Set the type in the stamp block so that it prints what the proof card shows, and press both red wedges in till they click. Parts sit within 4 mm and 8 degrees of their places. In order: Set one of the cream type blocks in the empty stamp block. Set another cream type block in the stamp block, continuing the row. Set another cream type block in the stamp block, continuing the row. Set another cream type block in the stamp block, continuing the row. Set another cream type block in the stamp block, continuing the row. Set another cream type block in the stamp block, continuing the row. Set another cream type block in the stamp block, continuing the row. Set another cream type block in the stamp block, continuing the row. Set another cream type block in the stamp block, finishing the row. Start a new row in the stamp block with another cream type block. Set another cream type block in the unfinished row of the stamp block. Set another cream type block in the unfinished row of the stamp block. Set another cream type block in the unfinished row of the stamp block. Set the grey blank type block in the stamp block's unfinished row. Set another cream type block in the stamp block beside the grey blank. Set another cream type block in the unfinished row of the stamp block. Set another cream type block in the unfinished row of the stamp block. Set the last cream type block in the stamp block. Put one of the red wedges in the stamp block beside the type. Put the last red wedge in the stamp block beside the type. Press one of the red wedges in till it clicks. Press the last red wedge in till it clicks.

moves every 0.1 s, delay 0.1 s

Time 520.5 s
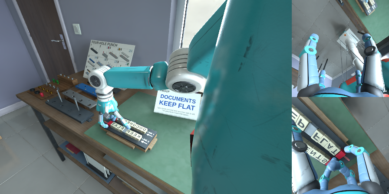C532 R461602359498600499415499552073t500396600i522500624m500483579r478500623e526532332 L451497275501600499550500587126t500573623i573500623m500427623r427500623e416451212 E440532

R501490499
R501489499
R501491499
hold
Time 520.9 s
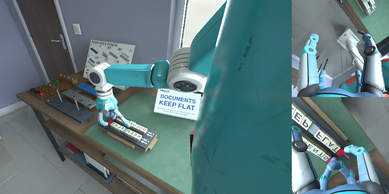C532 R461598360498600500415499552073t500396600i522500623m500483579r478500624e528531332 L451497275501600499550500587126t500573623i573500623m500427623r427500623e416451212 E440532

R500497499
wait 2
R501499499i494500501r507500500
Rr506500501
Rr506500501
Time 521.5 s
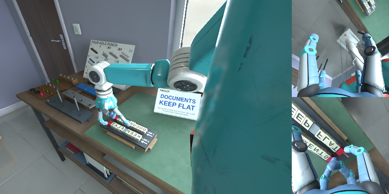C532 R461598359498600499415499552073t500396600i521500623m500483579r479500624e528531332 L451497275501600499550500587126t500573623i573500623m500427623r427500623e416451212 E440532

Ri494500500r506500500
Ri494500500r506500500
Ri494500500r507500499
Ri493500499r507500499
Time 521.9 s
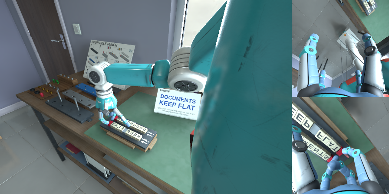C532 R461598359498600499415499552073t500396600i514500624m500483579r486500625e528531332 L451497275501600499550500587126t500573623i573500623m500427623r427500623e416451212 E440532

hold
Ri496500499r503500499
hold
hold
